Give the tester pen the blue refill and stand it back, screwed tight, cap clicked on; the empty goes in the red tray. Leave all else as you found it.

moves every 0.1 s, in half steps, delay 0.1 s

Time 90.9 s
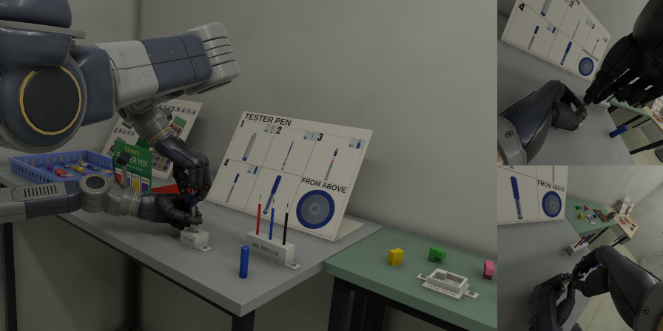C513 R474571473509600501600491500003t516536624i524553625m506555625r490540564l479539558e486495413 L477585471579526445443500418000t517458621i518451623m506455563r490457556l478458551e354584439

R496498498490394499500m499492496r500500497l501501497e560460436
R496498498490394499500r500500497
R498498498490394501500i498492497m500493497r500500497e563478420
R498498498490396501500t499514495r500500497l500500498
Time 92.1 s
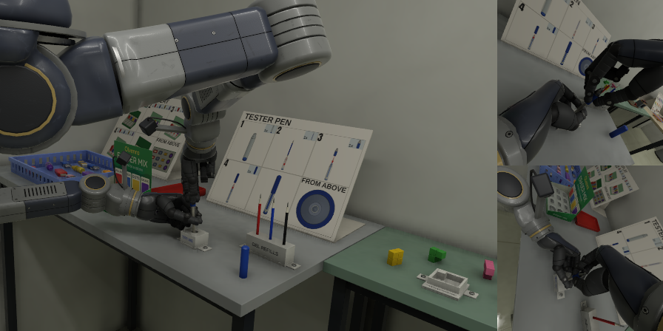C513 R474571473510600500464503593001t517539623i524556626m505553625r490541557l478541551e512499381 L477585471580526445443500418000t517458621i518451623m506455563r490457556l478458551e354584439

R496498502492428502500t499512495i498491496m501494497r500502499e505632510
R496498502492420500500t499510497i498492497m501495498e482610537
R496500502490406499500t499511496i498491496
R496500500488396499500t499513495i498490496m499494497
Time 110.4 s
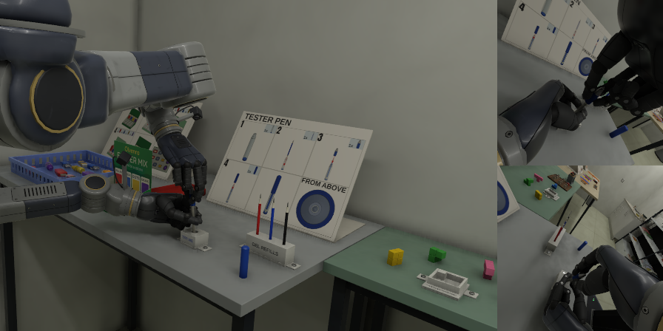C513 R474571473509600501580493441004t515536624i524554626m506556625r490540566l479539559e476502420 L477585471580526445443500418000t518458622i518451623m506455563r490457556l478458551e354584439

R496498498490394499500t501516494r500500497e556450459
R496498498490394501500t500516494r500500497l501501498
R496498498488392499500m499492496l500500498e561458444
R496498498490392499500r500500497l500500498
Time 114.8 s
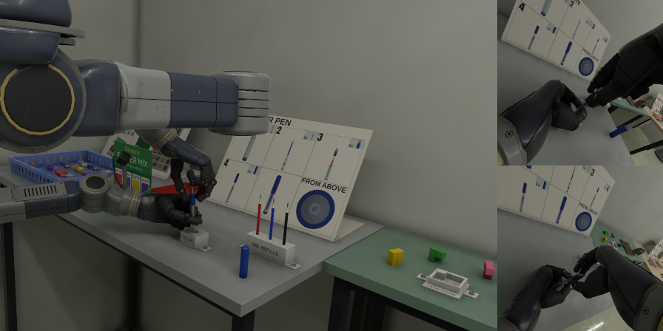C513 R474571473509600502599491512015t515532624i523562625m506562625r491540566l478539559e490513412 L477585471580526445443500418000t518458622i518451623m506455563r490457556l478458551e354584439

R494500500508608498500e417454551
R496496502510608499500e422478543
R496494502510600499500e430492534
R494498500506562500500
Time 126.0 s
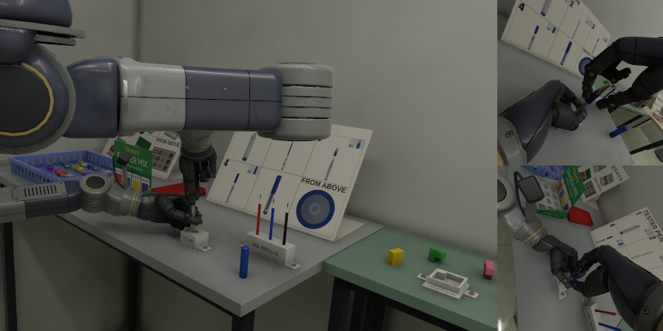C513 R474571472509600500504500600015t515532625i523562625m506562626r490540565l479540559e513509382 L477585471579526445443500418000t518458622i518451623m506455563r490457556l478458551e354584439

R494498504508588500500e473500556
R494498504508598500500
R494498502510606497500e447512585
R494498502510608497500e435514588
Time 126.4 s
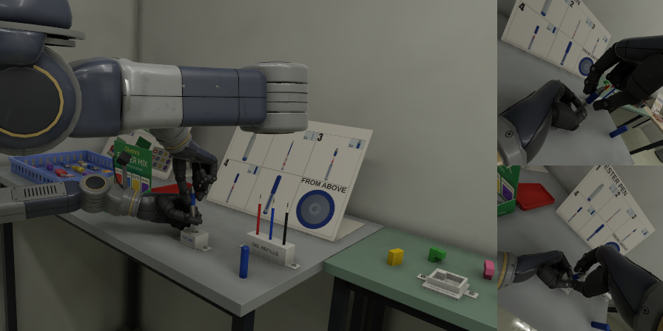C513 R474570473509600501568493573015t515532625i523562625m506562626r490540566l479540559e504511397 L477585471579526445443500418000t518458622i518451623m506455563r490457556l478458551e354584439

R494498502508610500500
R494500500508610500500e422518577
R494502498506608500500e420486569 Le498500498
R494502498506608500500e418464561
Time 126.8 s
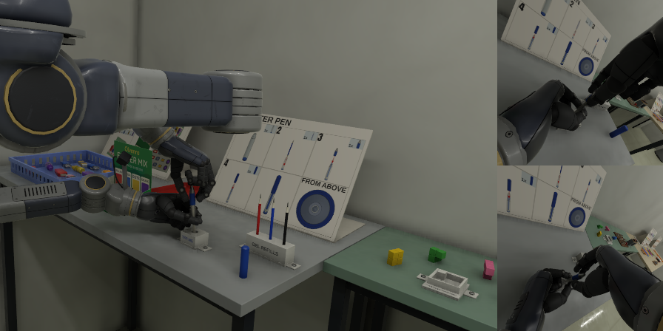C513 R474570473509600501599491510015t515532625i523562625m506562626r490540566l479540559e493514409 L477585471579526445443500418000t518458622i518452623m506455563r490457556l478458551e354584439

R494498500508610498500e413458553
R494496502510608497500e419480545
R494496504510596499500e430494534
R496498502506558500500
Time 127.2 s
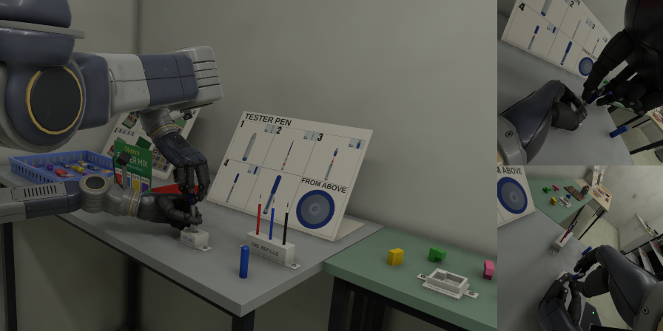C513 R474571473510600500570493429015t515532625i523562625m506562626r490540566l479540559e472507422 L477585471579526445443500418000t518458622i518451623m506455563r490457556l478458551e354584439

hold
R494498498500502500500
hold
Rt500506500i500495500m500494500
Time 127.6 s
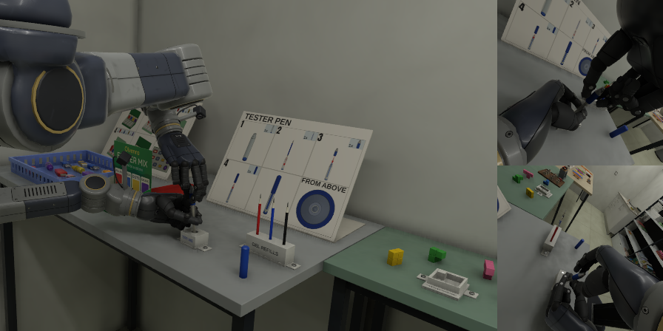C513 R474570473510600500563494423015t515532625i523562625m506562626r490540566l479540559e471507423 L477585471580526445443500418000t518458622i518451623m506455563r490457556l478458551e354584439

R496500500
R496500498502498500500t500506500i500495500m500494500
Rt500501500i500495500m500494500
R496498500500498500500t500504499i500499500m500499499
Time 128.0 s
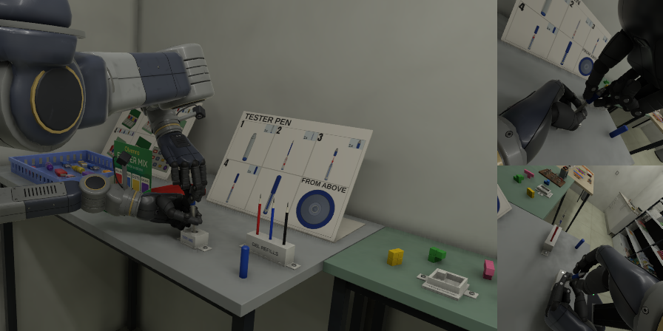C513 R474570473510600501564495423006t515536625i524557626m506556626r490540566l479540559e472506422 L477585471579526445443500418000t518458622i518451623m506455563r490457556l478458551e354584439

Rt501511496i499497498m500497497r500500499
R494500500498488498500t502518493i499495497m499495496r500500497l500500497
R494500500494450498500t502520492i498492497m499492496l501500497e517474489
R496498500492412498500t502518493r500500497
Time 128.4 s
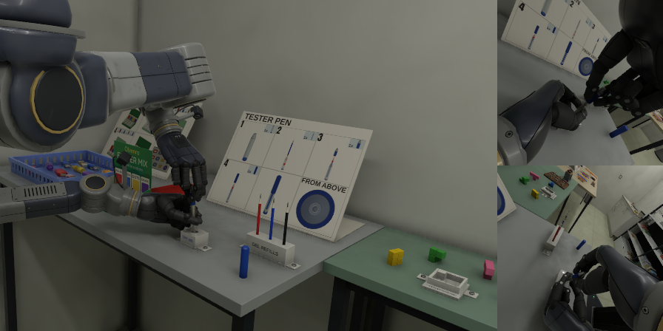C513 R473571473510600501576493435002t515539624i524557625m506555625r490540563l479540557e474504421 L477585471579526445443500418000t518458622i518451623m506455563r490457556l478458551e354584439

R496498498490396499500i498491497r500500497l501501498
R496498498490394499500t502516494l500500498e554454461
R496498498488394499500m500495498r500500497l500500498
R496498498488394499500r500501497l500500498e559456444
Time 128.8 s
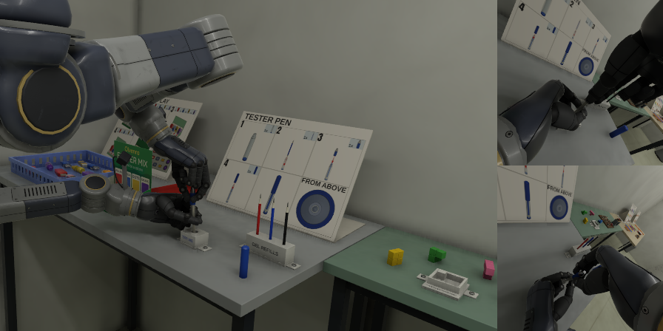C513 R473571473510600501600490500001t515539624i524557625m505554624r490540560l479540555e482496416 L477585471579526445443500418000t518458622i518451623m506455563r490457556l478458551e354584439

R496498500490392501500
R496498500490392501500i498490496r500501498l500501498e564466426
R496498500490394501500
R496498500490396499500e555484423
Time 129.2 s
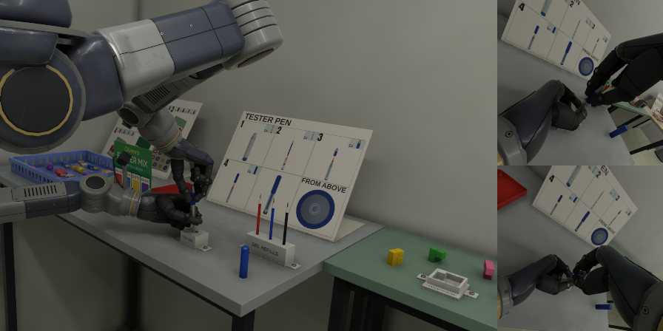C513 R474571472510600500561494579001t515539624i524557625m506554624r490541557l478541552e498487398 L477585471579526445443500418000t518458622i518451623m506455563r490457556l478458551e354584439

R496498500492408500500t501516494r500501499l500501499
R496498500492422500500e525486450
R494498502494430500500
R494498502494436500500t502514495i497488496r499501499e518506471
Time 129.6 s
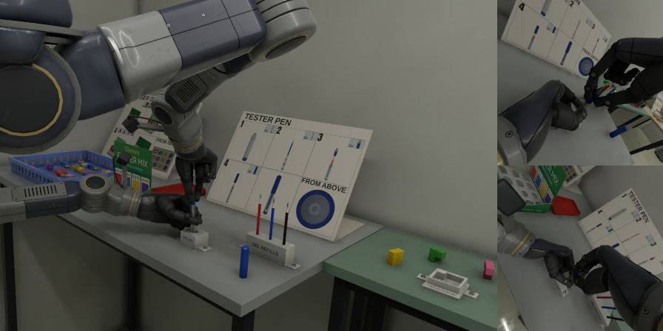C513 R474571472511599500502500600000t514540624i524558626m505554624r490542556l478542551e505484386 L477585471579526445443500418000t518458622i518451623m506455563r490457556l478458551e354584439

R494498502494442502500
R494498504494444502500e538574474
R494498504494442500500e543614475
R494498502494434500500t502513495i498489495m501497498r500501500e527630490
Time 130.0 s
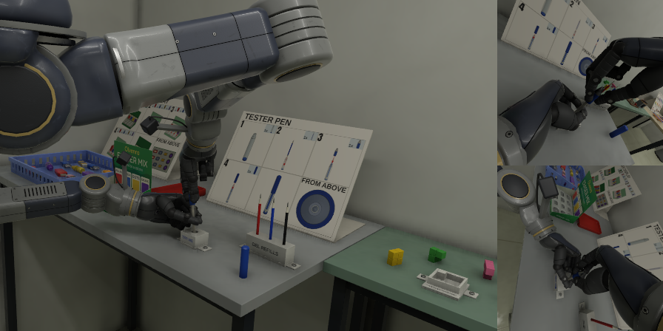C513 R474570472510599500460504591001t514539624i524557626m505553624r489543556l478542551e512498381 L477585471579527445443500418000t518458622i518452623m506455563r490457556l478458551e354584439

R494498502494426500500t502515494i498489495e506628508
R492498500494438500500e493598518
R492496498496468500500
R490494499m500496499
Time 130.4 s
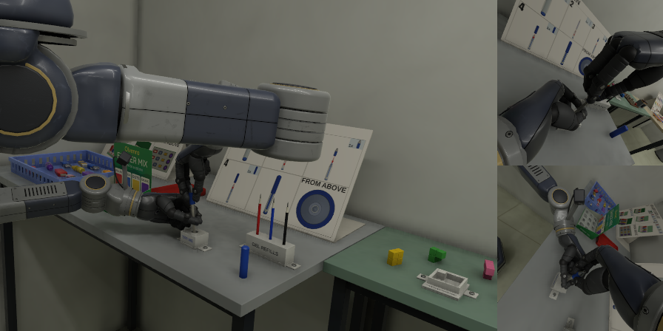C513 R474570473509600501427506569001t514539624i524557625m506554624r490543556l478542551e512516383 L477585471579526445443500418000t518458622i518452623m506455563r490457556l478458551e354584439

R490492499
hold
R492496500
hold
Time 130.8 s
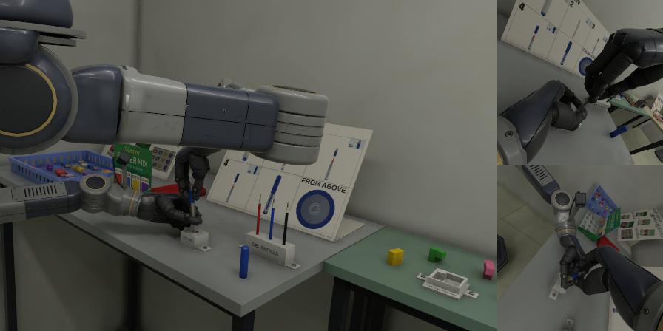C513 R474569473509600501426506567001t514539624i524557625m506554625r490543556l478542551e512517383 L477585471579526445443500418000t518458622i518452623m506455563r490457556l478458551e354584439

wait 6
Rt503515494i497488495
hold
hold
R490472501
R488448499
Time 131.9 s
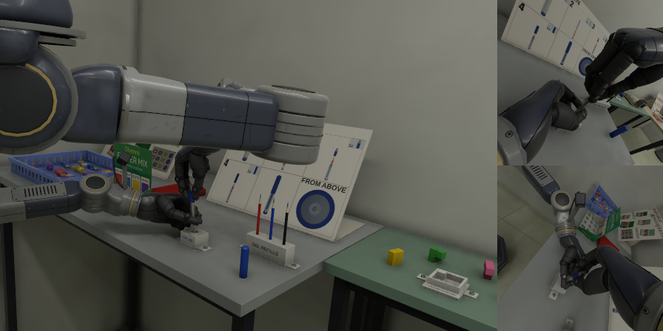C513 R474569473509600501426506567001t515539624i524557625m506554625r490543556l478542551e512516383 L477585471579526445443500418000t518458622i518452623m506455563r490457556l478458551e354584439

R488440499
R492448498500504498500t503510497i497491496m500499499e500468500
R505470486500514500500
R518492471500528502500
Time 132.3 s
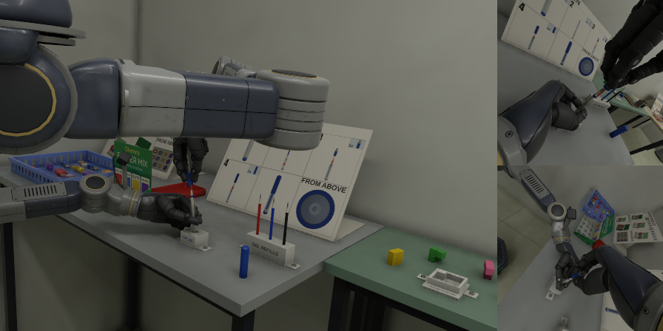C513 R473557472509600501428506569002t515539624i524557625m506554625r490543556l478542551e513510382 L477585471579526445443500418000t518458622i518452623m506455563r490457556l478458551e354584439

R524502463502534502500i498490497
R524502459502536502500t501513496e518490439
R522502459502536504500t502514495i498489496m500498499e514484439
R522504461500536504500t502515495i497488495m500496499
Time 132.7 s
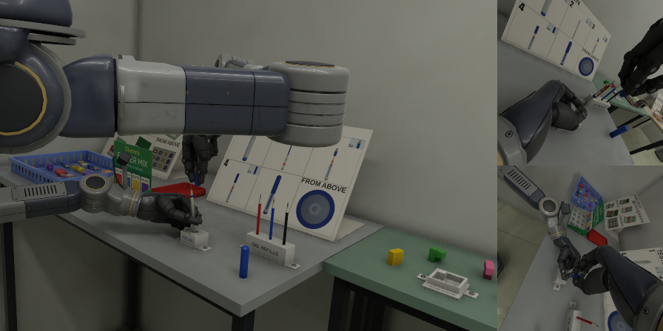C513 R479557463507600500448503585002t515539624i524557625m506554625r490543556l478542551e517508368 L477585471579526445443500418000t518458622i518452623m506455563r490457556l478458551e354584439

R520506465500536502500i497487495
R516512469502534502500t502515494
R514522473502532502500t502516494
R513534477500528502500e502500470
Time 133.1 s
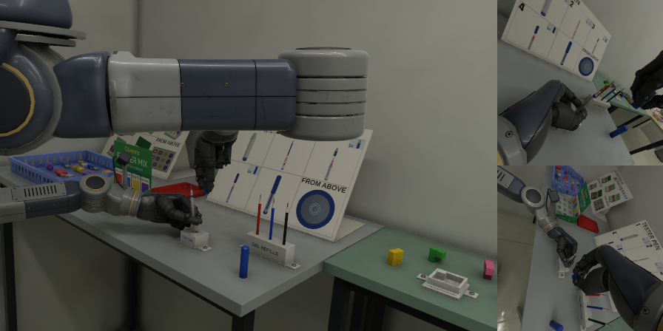C513 R484559456504600500469501595001t515539624i524557625m506553625r490543556l478542551e518506359 L477585471579526445443500418000t518458622i518452623m506455563r490457556l478458551e354584439

R507558484500526502500e501510484
R502582492502526502500e502534496
R496596496502524502500e502550504
R494598498500522502500e498560508
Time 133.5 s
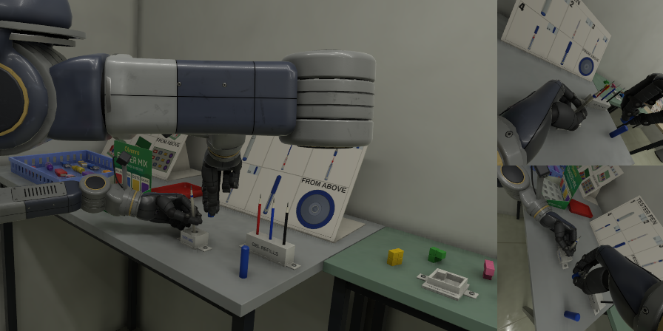C513 R487575452502600500492500600001t515539624i524557625m506553625r490543556l478542551e518512356 L477585471579526445443500418000t518458622i518452623m506455563r490457556l478458551e354584439

R492580500500518502500e497554510
R494554502502514500500
R496530500
R496508500
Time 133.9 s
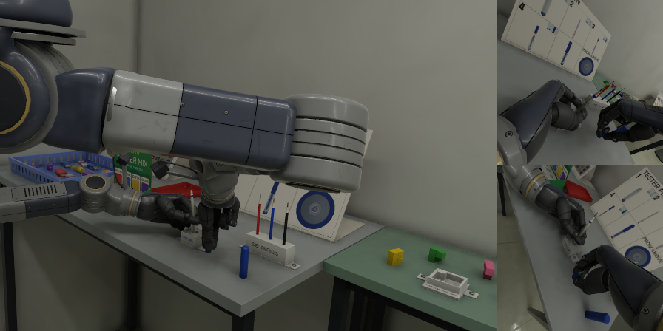C513 R486590452500600501503499600001t515539624i524557625m506553625r490543556l478542551e518520357 L477585471579526445443500418000t518458622i518452623m506455563r490457556l478458551e354584439

hold
hold
hold
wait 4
R496506498508500498500
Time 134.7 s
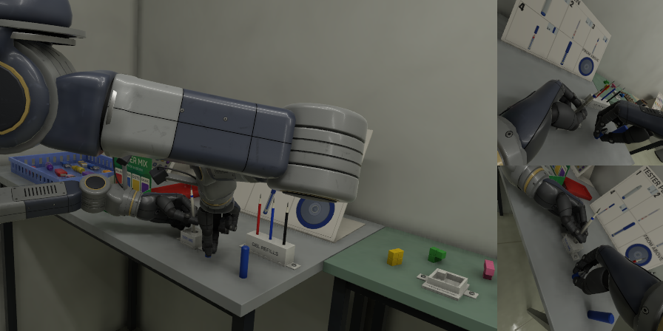C513 R486591452501600501504499600001t515539624i524557625m506553625r490543556l478542551e518521357 L477585471579526445443500418000t518458622i518452623m506455563r490457556l478458551e354584439

R498514496514502497500
R496514496512500497500
R494510500504500498500
Rt503515495i497486494
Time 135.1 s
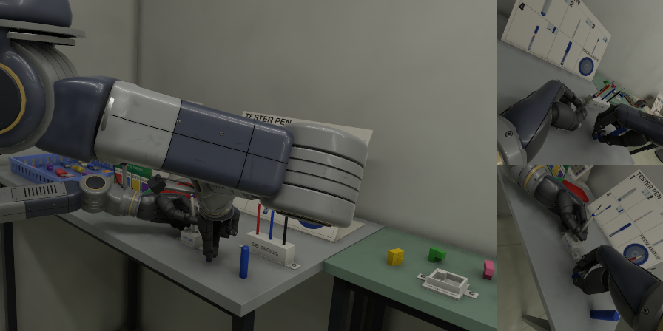C513 R487594451502600508504492600001t515539624i524557625m506553625r490543556l478542551e517527352 L477585471580526445443500418000t518458622i518452623m506455563r490457556l478458551e354584439

Rt502511497i497490496m500498499
Rt501504499i499497499m500499500
Rt500499500i500501500m500501500
Rt500498499i500502500m500502500
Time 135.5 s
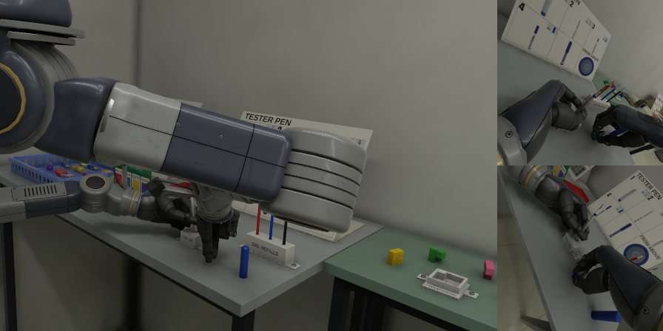C513 R487594452502600508504492600002t515538625i524557625m506554625r490543556l478542551e517527353 L477585471579526445443500418000t518458622i518452623m506455563r490457556l478458551e354584439

Rt500497500i500503500m500504500
R494500500t500496500i500504500m500505500
Rt500489500i500511500m500515500r500498503l501498502
Ri500508500m500512500r500499503l500499503
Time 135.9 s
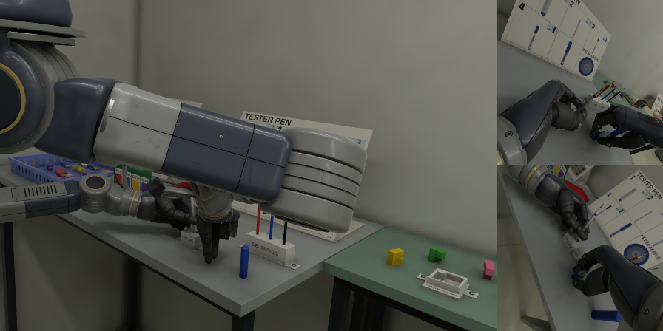C513 R487594452502600508504492600011t515534624i524562626m506559625r490543556l478542551e517527352 L477585471579526445443500418000t518458622i518452623m506455563r490457556l478458551e354584439

Rm500507500r500498507l501498506
Ri499500500r500500504
Rr500500502l500500503
Rr500500502l500500502
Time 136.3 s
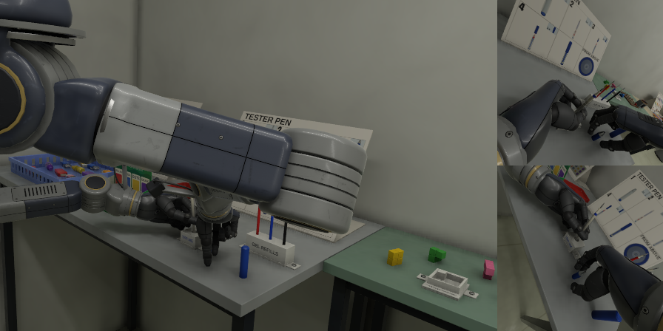C513 R487594452502600508504492600028t515526624i524569626m506568625r490541562l478539557e517527352 L477585471579526445443500418000t518458622i518452623m506455563r490457556l478458551e354584439

hold
Rr500500502
Rr500500502l501500501
R496494500 Lt502478489i505524486
R496472500r500499501 L485498517t500492497i501509496
R496450502 L487496515t500501500i500499500
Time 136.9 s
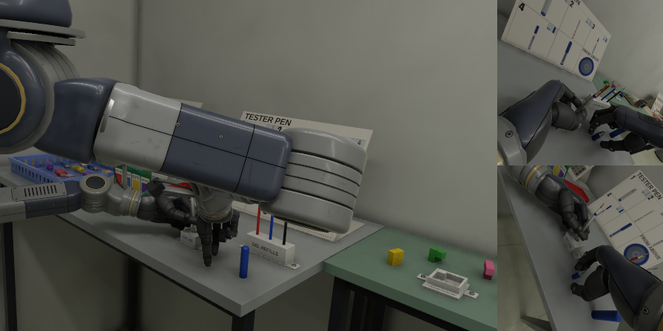C513 R487594452502600508504492600028t515525624i523568626m506568625r490541565l479539559e517527352 L477585471579526445443500418000t518458622i518451623m506455563r490457556l478458551e354584439

R494444502e508456500 L491496511t500502500i500498500
R498448500500502500500t500495500i500504500m500504500e506460498 L494496508t500502499i500498499
R512450501500510500500t500487500i500513500m500513500e504468496 Lt500502499i500498499
R524448503500522500500t500480500i500520500m500520500e502476500 L496496504t499512501i499485501m500500502r500502504l500502504
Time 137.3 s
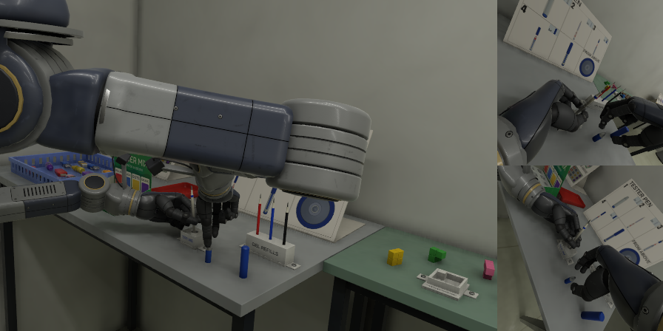C513 R487582452503600508506492599033t515523624i523571626m506571625r490540566l479539559e518518352 L477585472580526446444500417000t518464622i517447624m506455563r490457556l478458551e354584440

R532442504502530500500t500475500i500524500m500525500e502474500 Lt498516501i499480501m500501507r500501503l500501503
R534438506502532500500t501477500i500521500m500525500 Lt497514501i498484501m500501505r500502507l501502505
R536436506502534500500t500482498i500513499m500517500 Lt499505501i499494501m500500506r500501504l501500503
R539438508502534500500i500508498 L496498500t499500501m500500505r500500504l500500503
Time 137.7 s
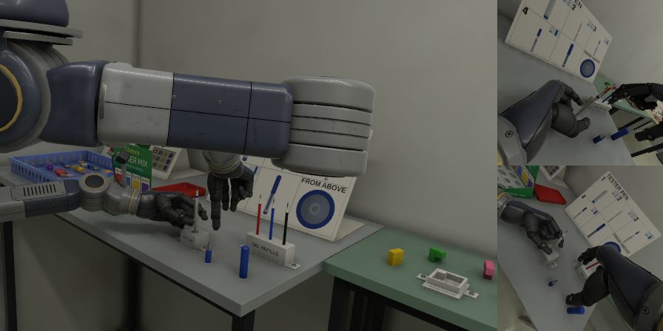C513 R494569453504600508528491596092t515494624i524601626m507602626r490540566l479539559e518512352 L476584473580526447445500417022t515479624i515428625m506456569r490459561l478460555e354584440

R543448511502534500500t500496499 L482494507r500500502l500500502
R547460517502532500500e499474520 L471484516498500498500t500494500i500504500m500500503r500501503l501501503
R558478531502530500500e498484532 L471470516492498492500i500505500l501501502
R567492542502530500500e498498538 L479456511483498489500t501490498i501510498m500500499r500500501
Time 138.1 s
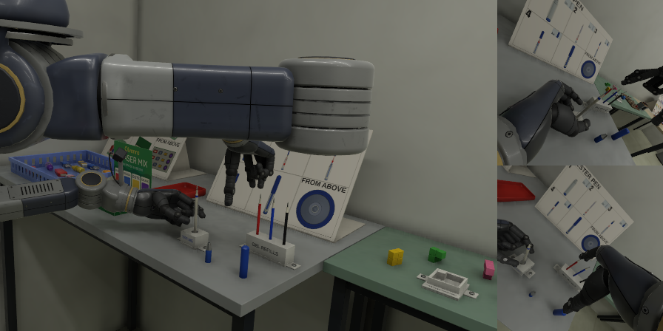C513 R505559456506599509551489586096t515487623i523602625m507606626r490540566l479539559e518507357 L473582475581525447445500417017t515476624i515430626m506457574r490460565l479461559e353585437

R558502539502524500500e496504540 L484450507481500487500t500498500i500503500m499500500r500500501
R544506527502518498500 L490452505481500487500t500490497i501511497m500500499r500500499l500500499
R523502515 L494470500487500491500t499503501i499498501m500500501r500500501l500500501
hold
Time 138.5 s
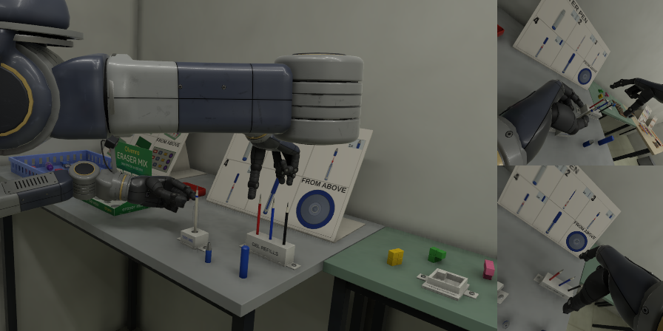C513 R517559464507599509564489576096t515488623i523602625m507606626r490540566l479539559e518508363 L470572477583510445445493417004t515467623i516440624m506457573r490460565l479461559e352585437

R498498498500500500500 Lr500500501l500500501
hold
L498500500
hold
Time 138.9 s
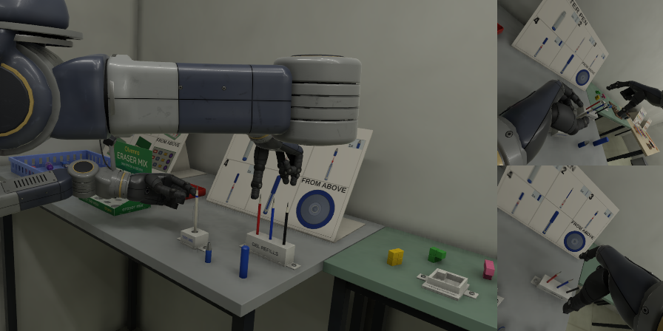C513 R517559464507599509564489576096t515488623i523602625m507606626r490540566l479539559e518508363 L470571477583509445445493417012t515473624i515435626m506456574r490460567l479461560e353585437

hold
R500498498
R502498496
hold
hold
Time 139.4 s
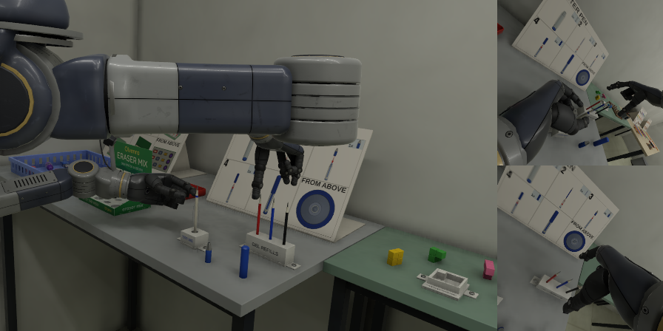C513 R517559464507599509564489576096t515488623i523602625m507606626r490540566l479539559e518508362 L470571477583509445445493417012t515473624i515435626m506456574r490460567l479461560e353585437

hold
Rm500499500
Ri498504499m499483499
Ri495504498m498456487
Ri493502499m499444463
Ri494501499m501461455
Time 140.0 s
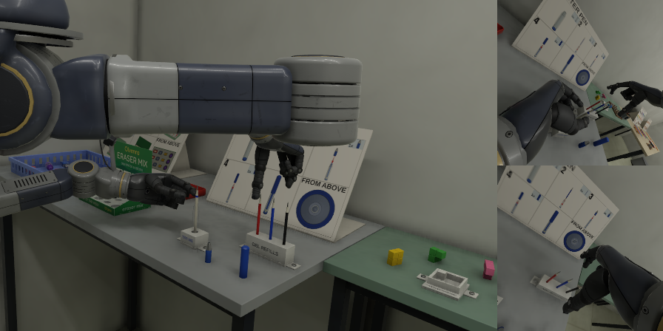C513 R517559464507599509564489576080t515487623i518606624m505560610r490540566l479539559e518508362 L470571477583509445445493417012t515473624i515435626m506456574r490460567l479461560e353585437

Ri497500500m501483469
hold
Rm500498493
Rm500500495
